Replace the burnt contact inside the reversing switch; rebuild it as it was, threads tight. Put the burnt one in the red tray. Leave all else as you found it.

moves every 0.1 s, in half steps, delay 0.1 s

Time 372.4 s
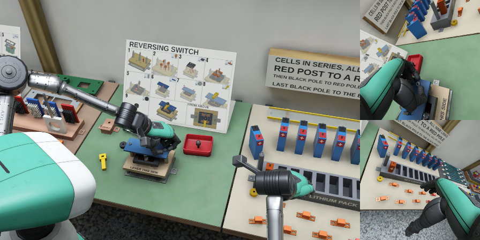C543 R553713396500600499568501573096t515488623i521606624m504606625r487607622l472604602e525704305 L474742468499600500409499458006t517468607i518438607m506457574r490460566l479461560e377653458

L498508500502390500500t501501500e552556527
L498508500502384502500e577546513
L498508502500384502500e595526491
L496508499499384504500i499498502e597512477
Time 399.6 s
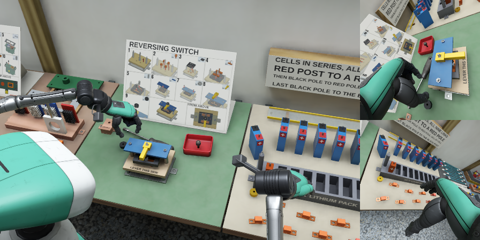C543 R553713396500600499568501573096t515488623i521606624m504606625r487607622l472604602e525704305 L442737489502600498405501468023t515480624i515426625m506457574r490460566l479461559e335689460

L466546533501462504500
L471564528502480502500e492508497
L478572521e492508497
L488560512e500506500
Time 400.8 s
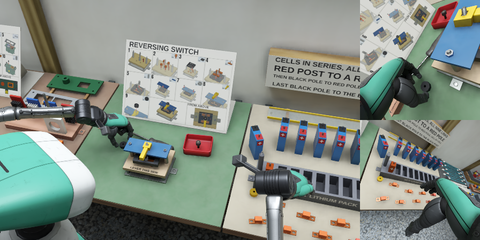C543 R553713396500600499568501573096t515488623i521606624m504606625r487607622l472604602e525704305 L432758499500600500422500437023t515480624i515426625m506457574r490460566l479461559e332692459

L500520498
L500512500
hold
hold
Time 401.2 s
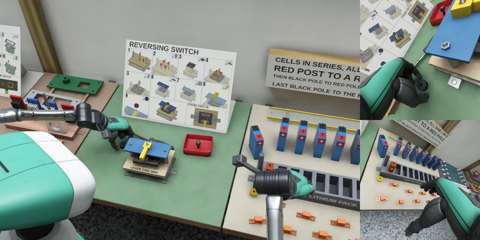C543 R553713396500600499568501573096t515488623i521606624m504606625r487607622l472604602e525704305 L432762499500600500422500437023t515480624i515426625m506457574r490460566l479461559e333693459

hold
Lt500496500i500505500
hold
Lt500496500i500505500
Lt500496500i500505500
Li500505500
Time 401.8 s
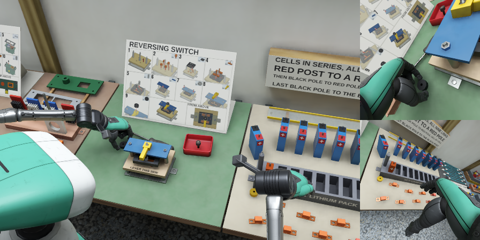C543 R553713396500600499568501573096t515488623i521606624m504606625r487607622l472604602e525704305 L432761499500600500422500437017t515476624i515431626m506457574r490460566l479461559e333693459

Lt500496500i500505500
Lt500499500i500503499
Lt500494499i500506498m500500499r500500499l500500499
Lt500490497i501510497m500500497r500500497l500500497
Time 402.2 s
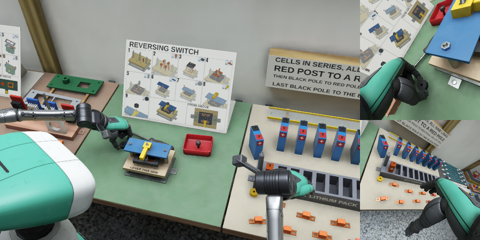C543 R553713396500600499568500573096t515488623i521606624m504606625r487607622l472604602e525704305 L432761499500600500422500437014t515475625i515434626m506457574r490460566l479461559e333693459

Lt501488497i502510497
Lt501488497i502511497m500500497r500500497l501500497
Lm500500497r500500497
L500498500m500500497l501499498
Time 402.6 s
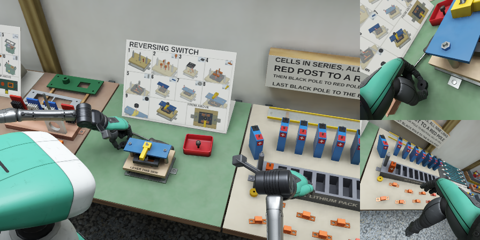C543 R553713396500600499568501573096t515488623i521606624m504606625r487607622l472604602e525704305 L432761499500600500422500437013t515473624i516435625m506457571r490460562l479461556e333693459

L500484500m500500497r500500497l500500498
L500466498
L503440496m500500497r500499497l500500498
L507418493500500502500
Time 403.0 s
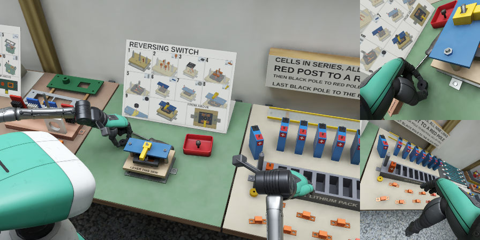C543 R553713396500600499568501573096t515488623i521606624m504606625r487607622l472604602e525704305 L432758498500600500422500437013t515473624i516435625m507456567r490460559l479460554e332692459

L519404483m500500497r500499498l500499498
L529408472500496502500
L529432472500474502500
L524458478500450502500m500499499r500499499l500499499e536468518
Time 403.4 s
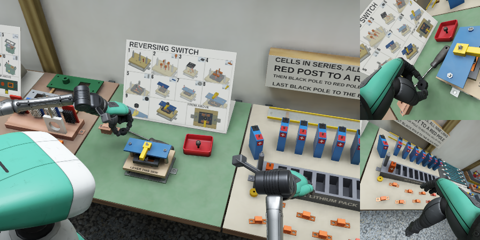C543 R553713396500600499568500573096t515488623i521606624m504606625r487607622l472604602e525704305 L435740495500600500423500436013t515473624i516435625m507456564r490459557l478460552e333690459

L519476483500434500500e547462520
L517480484500430500500
L517486484500428502500m500499499r499498499
L521484483500426502500
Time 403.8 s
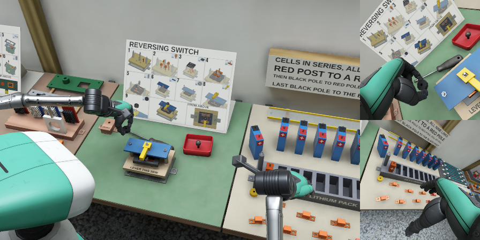C543 R553713396500600499568501573096t515488623i521606624m504606625r487607622l472604602e525704304 L440733490500600500461500408013t515473624i516435625m507455563r490458556l478459551e342683463

L521486481500426502500e592456519
L522486479500428502500
L524484478502428502500
L526486476502426502500
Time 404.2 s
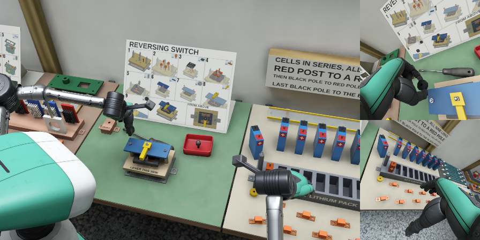C543 R553713396500600499568500573096t515488623i521606624m504606625r487607622l472604602e525704305 L444730486500600500512500401013t515473624i516435625m507455562r490457556l478459551e359675467

L527484474500426500500e598468494
L529486472500428500500e592452481
L529482472500428500500e590442468
L527484472500428500500e587454466
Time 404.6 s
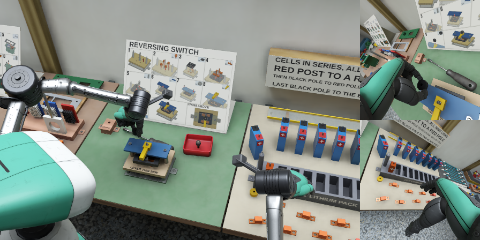C543 R553713397500600499568500573096t515488623i521606624m504606625r487607622l472604602e525704305 L449728481500600500555500416013t515473624i516435625m507455562r490457556l478459551e379668466

L524484476500428500500e579464464
L521490481500430500500e566480470
L521496481500438500500e559490473
L519504481500452500500e548498479
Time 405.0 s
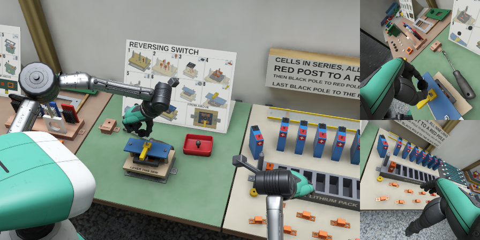C543 R553713396500600499568500573096t515488623i521606624m504606625r487607622l472604602e525704305 L455725475500600500591500459013t515473624i516435625m507455562r490457556l478459551e395660459

L515518484500472500500
L508528491
L503524496
hold
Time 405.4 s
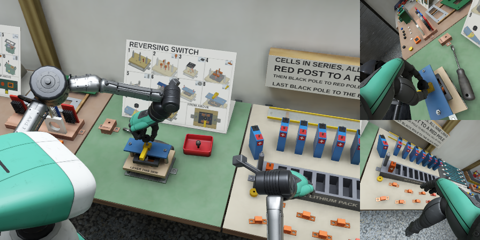C543 R553713396500600499568500573096t515488623i521606624m504606625r487607622l472604602e525704305 L458728473500600500597501476013t515473624i516435625m507455562r490457556l478459551e402661457

hold
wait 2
L500500500
L500504500
L500506500500502500500
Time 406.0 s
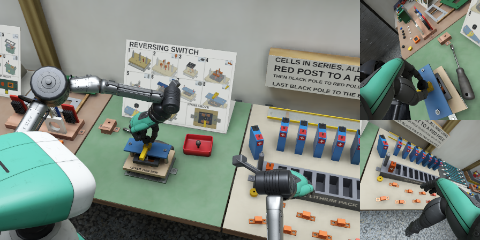C543 R553713396500600499568501573096t515488623i521606624m504606625r487607622l472604602e525704305 L458730473500600500597500475013t515473624i516435625m507455562r490457556l478459551e402662457

L500504500500508500500
L500504500500516500500
L500502500500522500500
L500502500500526500500
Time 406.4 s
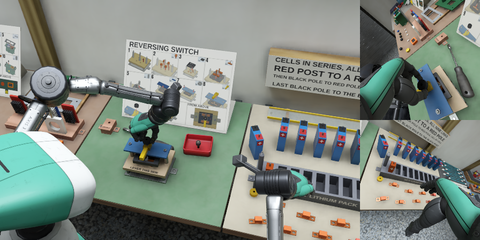C543 R553713396500600499568501573096t515488623i521606624m504606625r487607622l472604602e525704305 L458731473500600500595500470013t515473624i516435625m507455562r490457556l478459551e402662457

L500504500500530500500
L500506500500530500500
L500504500500530500500
L500502500500526500500e488488498
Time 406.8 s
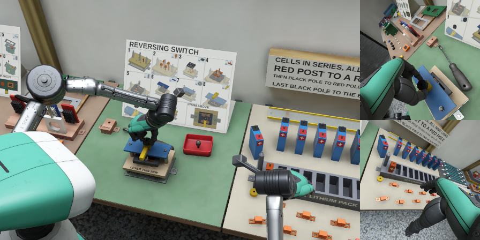C543 R553713396500600499568501573096t515488623i521606624m504606625r487607622l472604602e525704305 L458732473500600500587500451013t515473624i516435625m507455562r490457556l478459551e400661458

L500502498500516498500
hold
L500500500500502500500
hold
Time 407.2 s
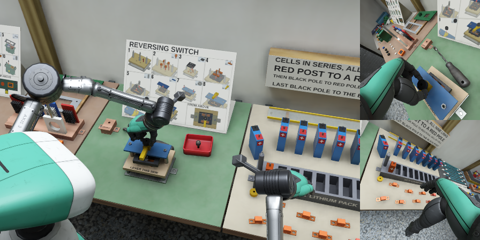C543 R553713396500600499568500573096t515488623i521606624m504606625r487607622l472604602e525704305 L458732473500600500581500441013t515473624i515435625m507455562r490457556l478459551e398659458

hold
L500500500500524500500t502491498i501509498
L498502500500552500500t501495499i500506499m500500501r500500501
L498500500498582500500t501497499i500504499m500501503r500501502l501500502
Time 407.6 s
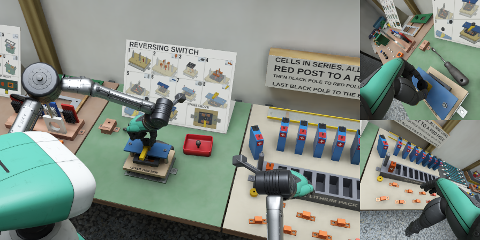C543 R553713396500600499568501573096t515488623i521606624m504606625r487607622l472604602e525704305 L458732473500600500573500432013t516473624i515435625m507455562r490457556l478459551e397659458

L498500500498602500500m500501504r500501503l501501503e423488514
L500502500498614500500t499496499i501505499r500501503e405510525
L500502500500616498500t498496499i501506499
L500500500498616498500t498495499
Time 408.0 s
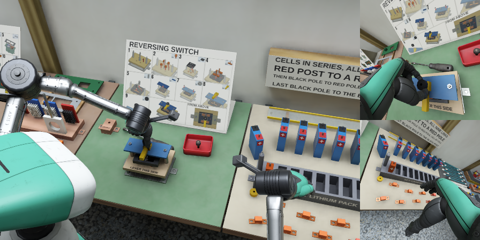C543 R553713396500600499568501573096t515488623i521606624m504606625r487607622l472604602e525704305 L458732473499600500509500400012t517472624i515435625m507456566r490458559l479460554e383658461

L500500500498614498500t498494499i501507498r500500499l500500499e383560521
L500502500500614498500i501508498m500500499r500500498l500499499
L498502500501612496500t499493499i501509498m500500498r500499498l500499498
L498500500499606496500r500499498
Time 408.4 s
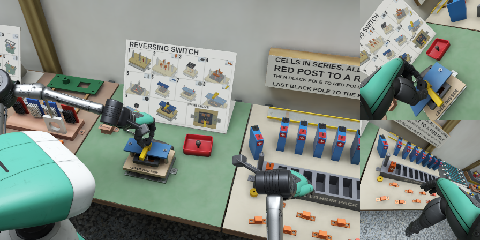C543 R553713396500600499568501573096t515488623i521606624m504606625r487607622l472604602e525704305 L458732474499600500442500419012t516472624i515435625m507456566r490458558l478459553e360669465

L500500502498596498500m500499498
L500502502498592498500
L502500500500590498500e499536508
Re501502504 L502500500500592498500e516548515
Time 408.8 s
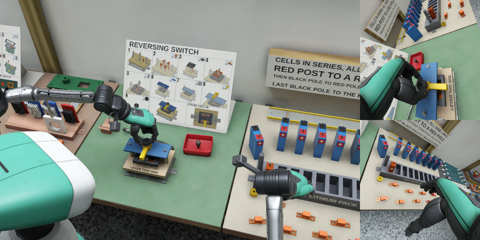C543 R553713396500600499568500573096t515488623i521606624m504606625r487607622l472604602e525704304 L458733473500600501401500485012t516472624i515435625m507455563r490457557l478459552e350677465

L500502500498598500500
L500502500498604502500
L502502500498610502500
L502502498498614502500
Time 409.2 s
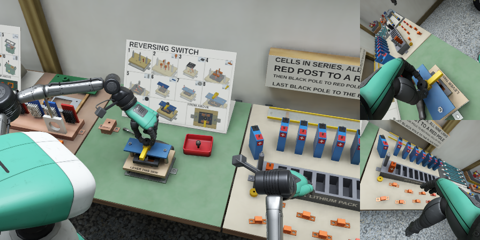C543 R553713396500600499568500573096t515488623i521606624m504606625r487607622l472604602e525704305 L458733473500600502415499553012t517472624i515435626m507455563r490457557l478459552e356685468

L500502498498616500500t497493498m500500499r500500499l500499499
L500502498498616502500e611502502
L500502498498616502500e613488492
L502500498499616504500
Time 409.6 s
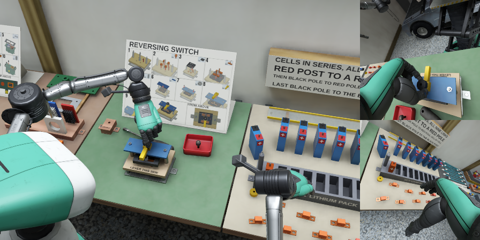C543 R553713396500600499568500573096t515488623i521606624m504606625r487607622l472604602e525704305 L458733473501600501481499598012t516472624i515435626m507455562r490457556l478458551e376687471

L500500498499614504500e601490478
L501502496499610504500e585482475
L500500498500596502500e565454472
L500500498500576502500e547448473
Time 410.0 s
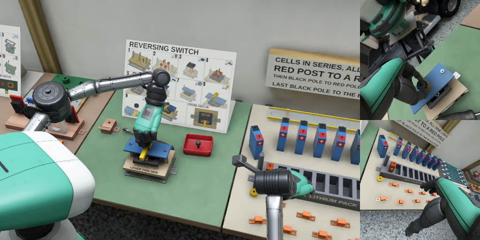C543 R553713396500600499568501573096t515488623i521606624m504606625r487607622l472604602e525704305 L458733473501600500556499583012t516472624i515436625m507455562r490457556l478458551e395684467

L500500498500546502500
hold
L500500498500504502500
hold
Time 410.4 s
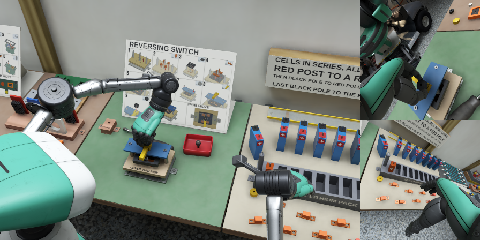C543 R553713396500600499568500573096t515488623i521606624m504606625r487607622l472604602e525704305 L458733473501600500577499564012t515472624i515436625m507455562r490457556l478458551e401677464

Lt498494498i501507498
L500502498500498502500t500497499i501503499
L502502498500494502500t501500500i500499500
L502502498500476500500t500501500e498498502
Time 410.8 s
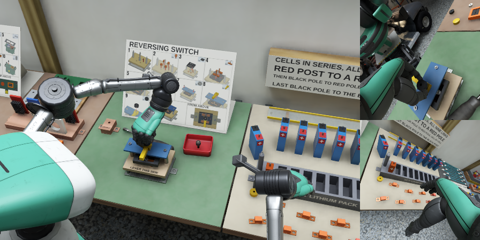C543 R553713396500600499568500573096t515488623i521606624m504606625r487607622l472604602e525704305 L458733473500600500577500564013t515473624i515436625m507455562r490457556l478458551e401677464

L500500498500454500500t500502500i500498500
L498498500500424500500t500502500i500498500
L498500500500402500500t500503500i500496500e438502520
L500500502500388500500t500503500i500497500
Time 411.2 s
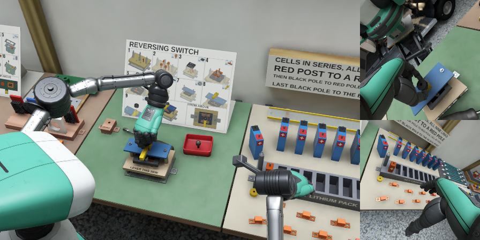C543 R553713396500600499568501573096t515488623i521606624m504606625r487607622l472604602e525704304 L458733472500600501546500589017t515476624i515433625m507455562r490457556l478458551e397678465

L500498500498386500500t500502500i500497500m500501502r500501501l500501501
L500496500498386498500t500500501m500501505r500501502
L498496500498386498500t500499500m500501506r500503503l501503503
Re500500498 L498498500498384498500m500500506r500501505l501502505e389494498
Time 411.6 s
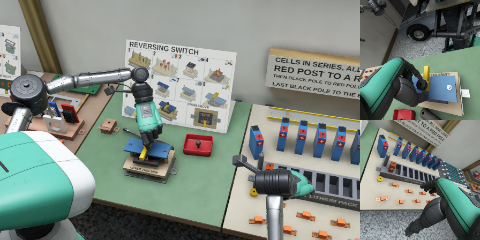C543 R553713396500600499568501573096t515488623i521606624m504606625r487607622l472604602e525704305 L458733473499600501468499595020t515477624i515429625m507456566r490458557l478459552e379678469

L500498498498386498500m500500506r500501504l501501504
L500498498500390498500t500501500m499500505
L500498498500394498500r500500502l500500502e431476478
L500498498498402498500r500500502
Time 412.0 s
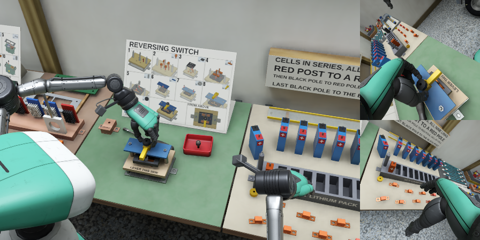C543 R553713396500600499568501573096t515488623i521606624m504606625r487607622l472604602e525704304 L458734473499600501410499543019t515477624i515429626m506456573r490460562l478461556e359677468

L500496498498412498500m500500501r500500502l500500502
L500500498498418500500r500500502l501500502e486472486
L502500498500418502500r500500502e497488495
L502500498500416502500r500500502e509508506
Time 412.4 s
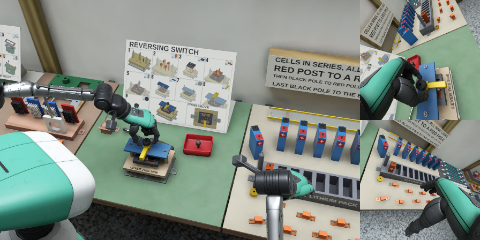C543 R553713396500600499568501573096t515488623i521606624m504606625r487607622l472604602e525704304 L458733473500600500402500481020t515477624i515429626m506457574r490460564l479461559e351671464

L502500500500412502500l500500501e524512512
L502500502500402502500
L502498502502392502500
L502500500502386502500e599456500
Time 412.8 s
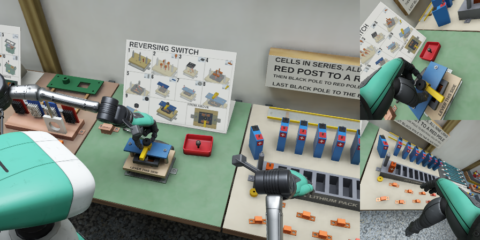C543 R553713397500600499568500573096t515488623i521606624m504606625r487607622l472604602e525704304 L458733473500600499427499432020t515477624i515429626m506457574r490460566l479461560e356671465

L500500500502384502500
L500498502502384502500e613468488
L498498502501384504500
L498500500499384504500e605486479
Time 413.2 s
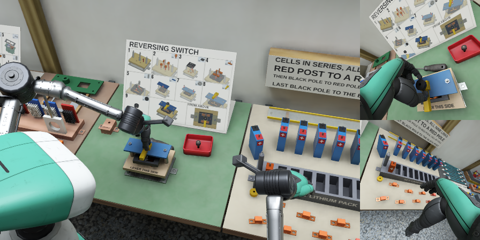C543 R553713396500600499568501573096t515488623i521606624m504606625r487607622l472604602e525704304 L459733473501600500509500400020t515477624i515429626m506457574r490460566l478461560e376664465

L498500498500384502500
L498498498500386502500e580508481
L498500498500390502500
L500500498500408502500e549508484
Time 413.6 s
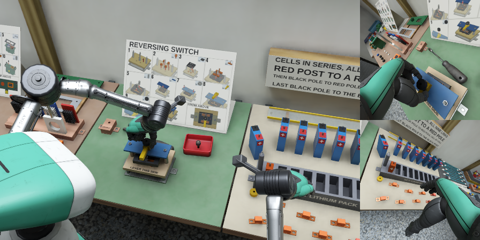C543 R553713396500600499568500573096t515488623i521606624m504606625r487607622l472604602e525704305 L458733473500600500579500438020t515477624i515429626m506457574r490460566l478461560e395663461

L500500498500432500500e537498484
L500498498500464500500
L498498500500488500500
hold
